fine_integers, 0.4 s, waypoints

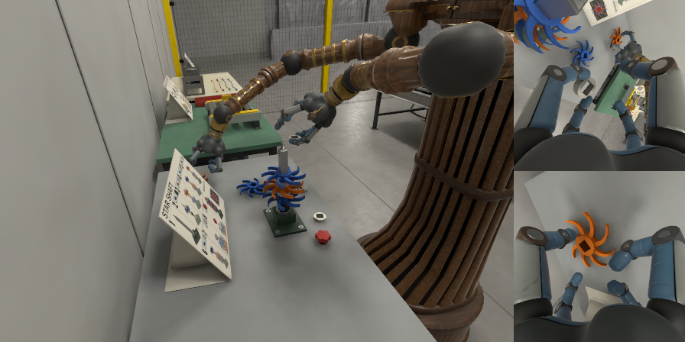R 922 -369 67, 42 -6 -90, -53 79 -30, 82, tips 0 -68 179, 34 0 132, 0 34 132, -68 0 179. L 580 -94 307, 56 -46 -69, 83 23 51, 81, tips 0 62 179, 39 3 180, -3 -38 180, -62 0 179. Base. Camera 882 818 669, -16 -87 -48, -98 21 -6
92211,-36940,6679,-8541,25963,-2777,8224,0,-6761,17890,3384,-29,13246,-21,3422,13215,-6782,6,17875,58017,-9361,30732,15671,17208,460,8099,0,6240,17931,3883,276,17994,-347,-3819,17992,-6224,-34,17895,0,0,0

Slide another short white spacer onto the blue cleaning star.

92199,-36891,6718,-8537,25963,-2779,8349,0,-6752,17895,3393,-31,13238,-23,3401,13274,-6801,-27,17868,62056,-683,38725,14644,18207,1135,6615,0,6257,17928,2439,-788,17401,754,-2504,17481,-6191,-33,17890,6,-7,-1
